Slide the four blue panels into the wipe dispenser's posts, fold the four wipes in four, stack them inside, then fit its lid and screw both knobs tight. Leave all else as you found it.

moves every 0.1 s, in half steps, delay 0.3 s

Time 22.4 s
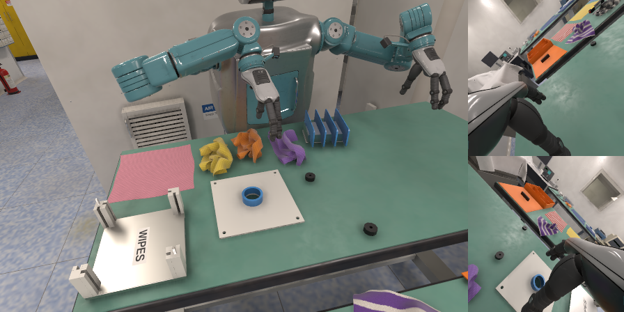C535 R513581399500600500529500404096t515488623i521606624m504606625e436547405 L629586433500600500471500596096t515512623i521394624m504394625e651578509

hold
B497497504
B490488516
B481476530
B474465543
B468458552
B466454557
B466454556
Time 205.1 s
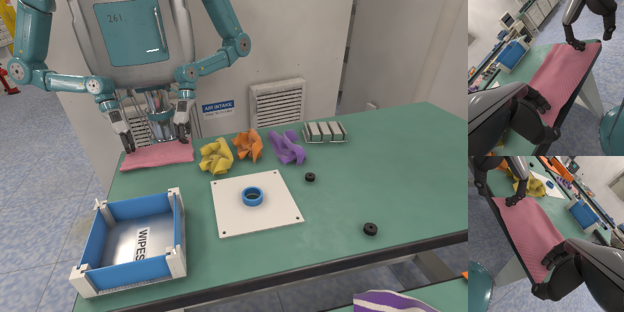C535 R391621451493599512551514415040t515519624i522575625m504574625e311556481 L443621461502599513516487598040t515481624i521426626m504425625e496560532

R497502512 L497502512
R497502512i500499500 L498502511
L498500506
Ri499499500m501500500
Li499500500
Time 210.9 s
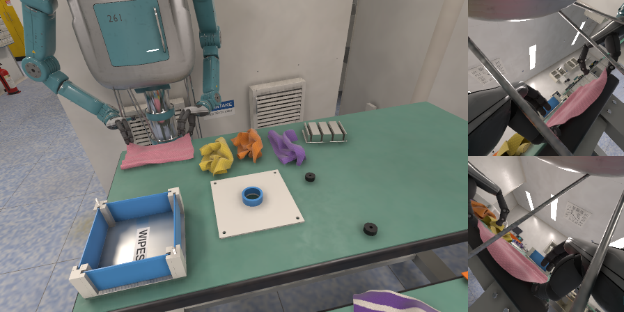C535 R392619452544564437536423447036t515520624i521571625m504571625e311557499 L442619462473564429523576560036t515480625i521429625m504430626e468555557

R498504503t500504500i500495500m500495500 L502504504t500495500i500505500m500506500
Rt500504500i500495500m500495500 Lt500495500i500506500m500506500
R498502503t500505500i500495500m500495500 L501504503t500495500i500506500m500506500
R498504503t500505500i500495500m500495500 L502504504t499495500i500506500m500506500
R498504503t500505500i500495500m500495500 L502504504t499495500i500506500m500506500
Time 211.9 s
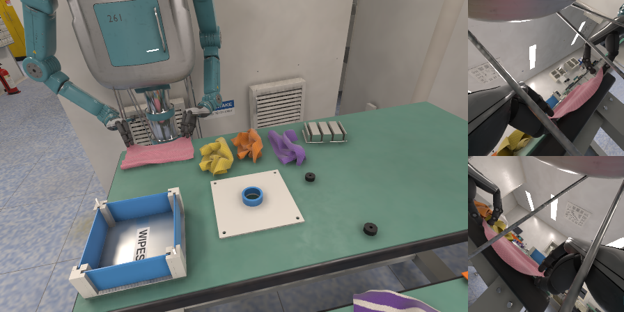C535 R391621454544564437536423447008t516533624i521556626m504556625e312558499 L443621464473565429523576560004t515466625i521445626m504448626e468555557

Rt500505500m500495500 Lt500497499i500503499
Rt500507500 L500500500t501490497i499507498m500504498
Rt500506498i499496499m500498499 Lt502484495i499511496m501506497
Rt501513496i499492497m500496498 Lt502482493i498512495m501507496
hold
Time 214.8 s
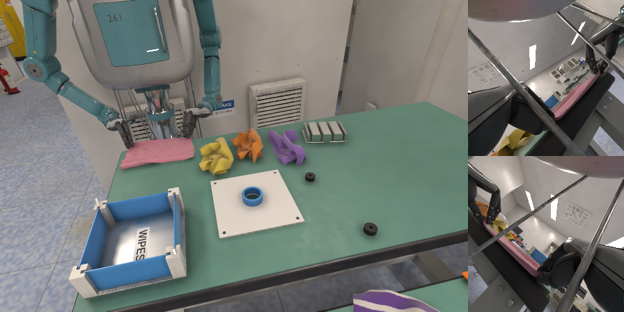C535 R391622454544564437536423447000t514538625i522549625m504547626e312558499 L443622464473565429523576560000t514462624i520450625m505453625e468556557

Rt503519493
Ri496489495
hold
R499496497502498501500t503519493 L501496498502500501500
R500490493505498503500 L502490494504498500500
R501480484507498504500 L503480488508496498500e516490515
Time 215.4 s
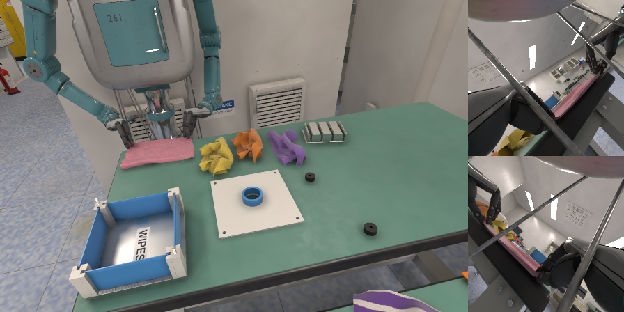C535 R391622454544564437536423447000t513539625i521548625m503547626e312558499 L443622464473565429523576560000t514462624i520450625m505453625e468556557

R501470479509496508500 L503472481512494496500e519486519
R503462473512496510500 L505462474515494495500
R502456468517496511500 L505456470516492494500
R503454466517496511500 L503454469518492495500
R503452466517498511500 L503452466519492496500
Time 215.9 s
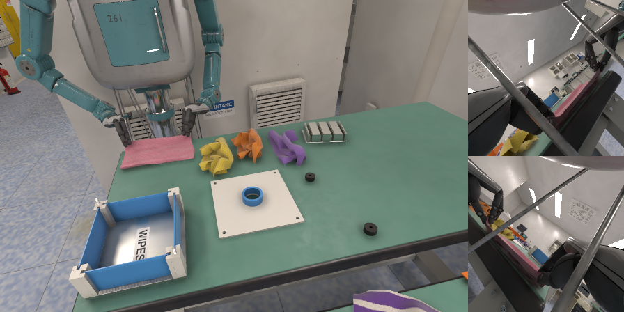C535 R391617451542570442541428444000t512539625i519549625m503547626e307555498 L444617461476570433522572566000t514462624i520450625m505453625e471554559

R501452465518500509500 L503452466520494499500
R501452465517502506500 L503454466519494500500
R501452465517504506500 L503454466519494500500
R500452464519506508500 L501452465521494501500
R500452464519506508500 L502452463522494500500
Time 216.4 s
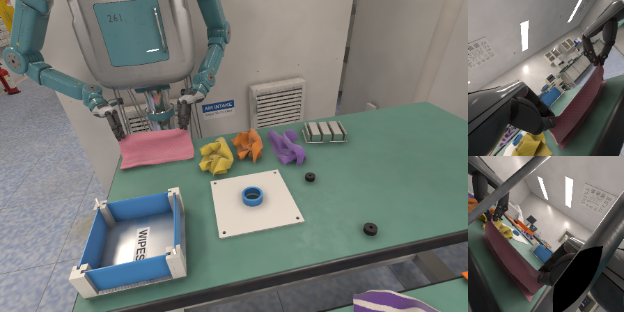C535 R392605442536582455548442434000t513540625i519550625m503547626e300549497 L444605453482581445520558579000t514462624i520450625m505453625e477552561

R501454465519506508500 L502454463522496500500
R498456466519506508500m501494496 L501454465521496501500
R498456466522504507500 L501454465521496501500
R497454467522504507500 L500452467521496501500
R497452472520504506500 L498452470521498501500
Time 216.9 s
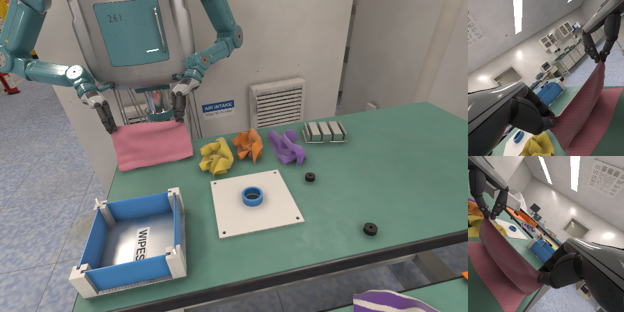C535 R392593434529590468547457423000t513540625i519550625m503547626e297547487 L445593444484590460515542589000t515462624i520450625m505453625e489555551

R495450475520502506500 L497450475519498503500
R491448477521502504500i501486494 L495448478521498504500
R490448479521502504500 L494446480521500504500
R490448482522500502500e495464449 L493446481520502506500
R487448487521498501500i495489495e490458453 L492448487520502506500t502483494e502504413
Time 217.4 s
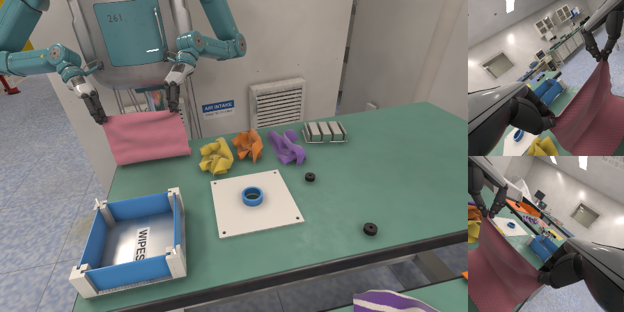C535 R391581427524596485547475415000t513540625i519550626m503548626e297542473 L444581437483596477511525596000t515462624i520450625m505453625e492561534

R484450492521498501500 L488450492522502507500e499500413
R481456500521498501500 L486456500520502506500e490500427
R482462502519498500500 L483462504516502505500
R485474505513500499500 L487474506511502505500
R488484504508500498500 L491482503508502503500
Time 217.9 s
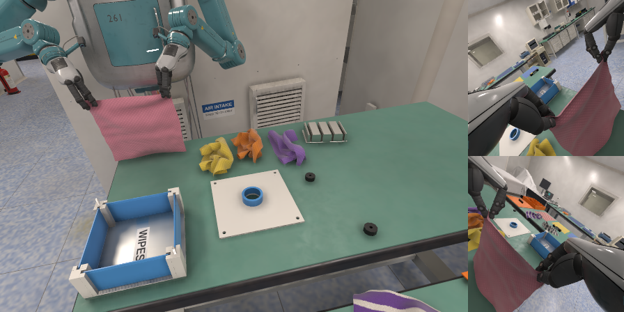C535 R388567424522597504548492412000t515541625i525548625m503547625e295533461 L441567435477597495512508599000t515461624i520450625m505453626e490564512

R493492503504500500500
L500498500502500501500
hold
R499500497
hold
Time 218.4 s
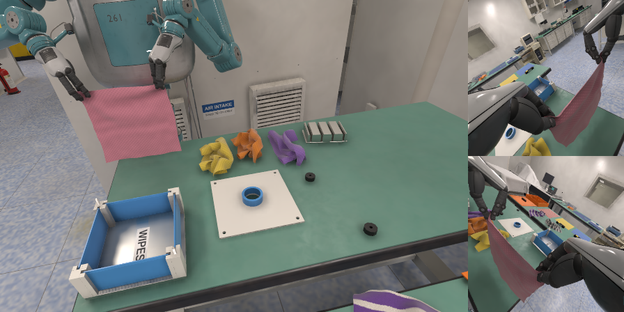C535 R385562426522597513548500413000t514541625i524548625m503547625e292527459 L438562436474597503513501599000t515461624i520450626m505453626e487564502

hold
L501500498
hold
hold
hold
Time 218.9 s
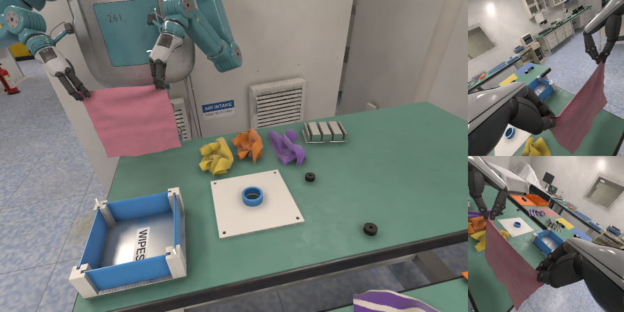C535 R385562426522597513549500413000t514541625i525548625m503547625e292527458 L438562436474596503513500599000t515461624i520450626m505453626e487564502

hold
hold
hold
hold
hold
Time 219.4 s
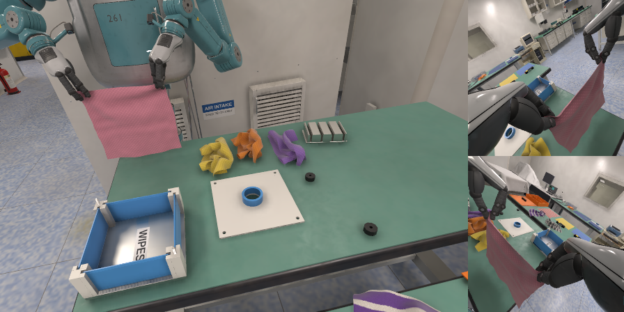C535 R385562426522597513549500413000t514541625i524548625m503547625e292527458 L438562436474596503513500599000t515461624i520450626m505453626e487564502

hold
hold
hold
hold
hold
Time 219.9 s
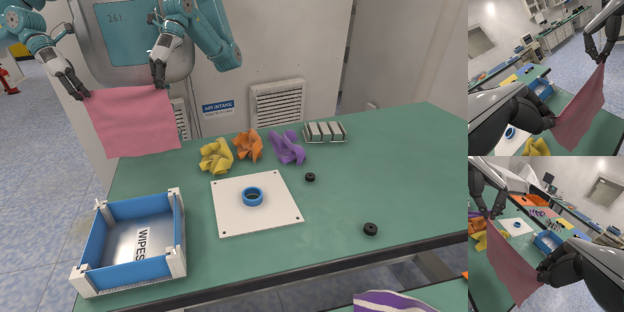C535 R385562426522597513549500413000t514541625i524548625m503547625e292527458 L438562436474596503513500599000t515461624i520450626m505453626e487564502

hold
hold
hold
hold
R500506500 L501506498
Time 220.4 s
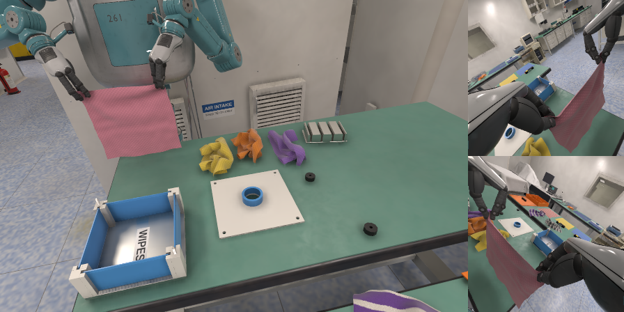C535 R385562426522597513549500413000t514541625i524548625m503547625e292527458 L438562436474596503513500599000t515461624i520450626m505453626e487564502

R500510500 L500512500
R500518500 L500518500
R501524498 L498524499
R502528497 L498528496
R504528493497500501500 L499528490497500498500
R505526484494500501500 L501526484495498497500
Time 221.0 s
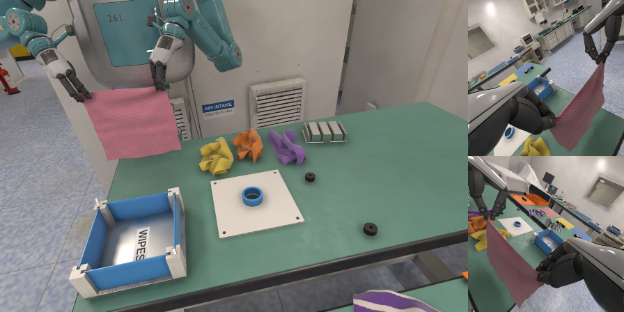C535 R386564426522597513548500413000t514541625i524548625m503547625e292527459 L438564436474596503513500599000t515461624i520450625m505453626e487564504

R506522480492502502500 L504522479494498494500
R506520476491502503500 L505520474493498493500
R506520473491502503500 L504520472492500495500
R506522473491502503500 L504522472492500495500
R507522474491500503500 L505522474493498493500
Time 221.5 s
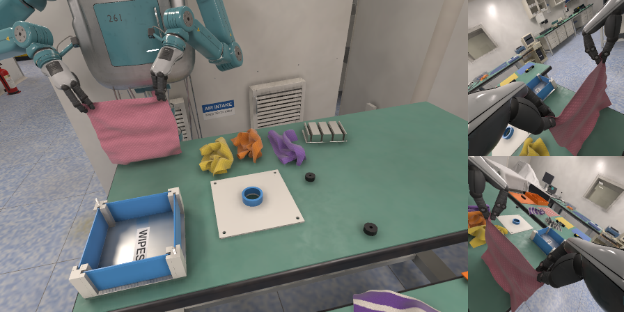C535 R386571423521597509548498412000t514541625i524548625m503547625e294531460 L438571433476597500512502599000t515461624i520450625m505453626e487564507

R506522473491500503500 L505522474493498493500
R506522473489502502500 L505522474493498493500
R505524474491502503500 L505524474493500493500
R505524477491500503500 L504524476492500495500
R505524477491500503500 L504524476492500495500
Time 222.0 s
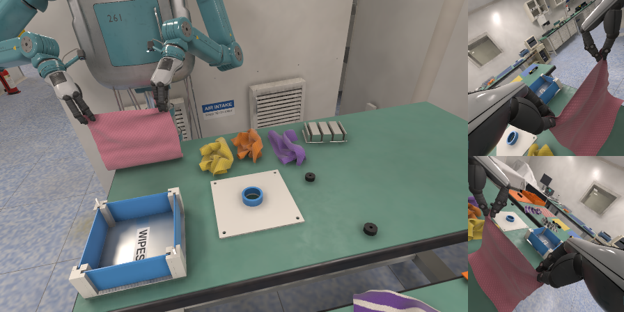C535 R388576416518598501547492412000t514541625i524548625m503547625e298535459 L440576426482598494511509599000t515461624i520450625m505453626e488564507

R505524477492502502500 L504524476492498495500
R505526477492502502500 L504526476493498496500
R505528477492500502500 L502528478493500496500
R504528479492500502500 L502526478493500496500
R504526479492500502500 L504526479493500496500
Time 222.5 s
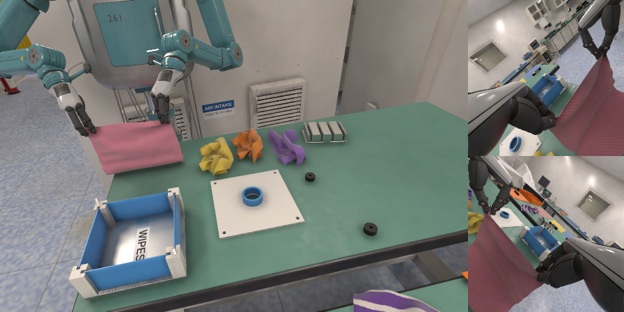C535 R389583409516599493547486413000t514541625i524548625m503547625e301540459 L441583419488598487511515598000t515461624i520450625m505453626e487564506

R504526479492500502500 L504526479493500496500
R504528479492500502500 L504528479493500496500
R504528479492500502500 L502528478493500496500
R504528479492500502500 L504528479493498496500
R503524481493502500500 L503524481493498496500
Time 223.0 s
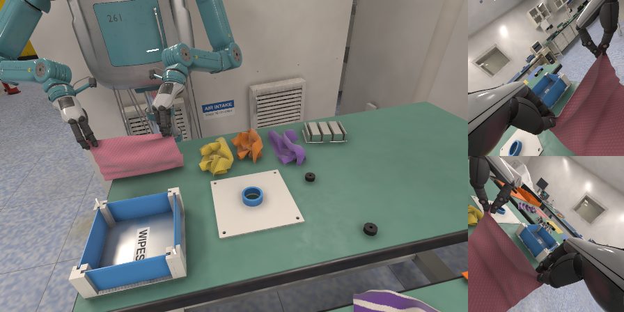C535 R391590403514598485547481414000t514541625i524548625m503547625e305543460 L442590413492598481512520597000t515461624i520450625m505453625e486565506

R504520483494502501500 L503520485495500497500
R503514488494500501500 L503514488496500500500
R503510492 L503510492496500500500
Re500498496 L500504496498500499500
hold
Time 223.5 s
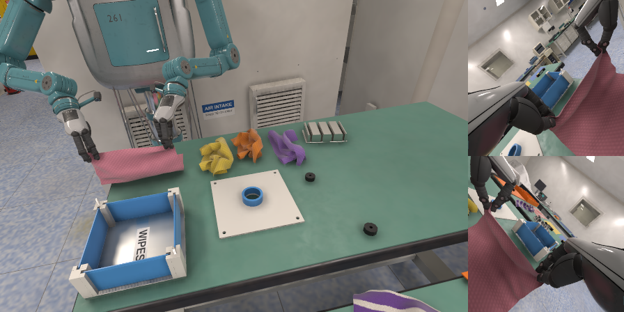C535 R392597397513597479547476415000t514541625i524548625m503547625e309547461 L443597407496597476512524596000t515461624i520450625m505453625e484565505

L500500500
hold
hold
hold
R499502502498500499500 L501502503498500499500
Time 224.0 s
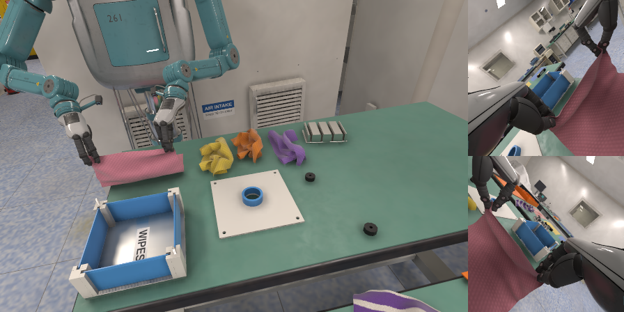C535 R392598396512597478547475415000t514541625i524548625m503547625e310547460 L443598406496597475512526596000t515461624i520450625m505453625e484565505

R498506506497500498500 L500506507496500500500
R497510512495500497500 L499510513493500500500
R495514518492502497500 L500514519493500500500
R496516524491502496500 L499516523490500501500
R497518527490500493500 L498520525490500501500
R494518527490500493500 L497520527490500501500
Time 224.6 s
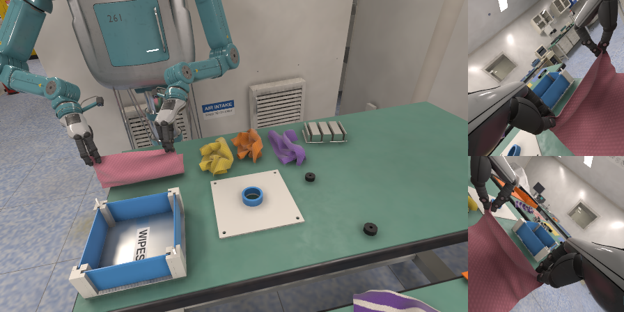C535 R392600398514596475546471416000t514541625i524548625m503547625e309548463 L443599408496596471512529595000t515461624i520450625m505453625e484566508

R494520527491500496500 L496520528489500502500
R494520527491500496500 L496520528489500502500
R494520527492500495500 L496520528490500501500
R494520527492500495500 L494518527490500501500
R494520527492500495500 L494520527490500501500
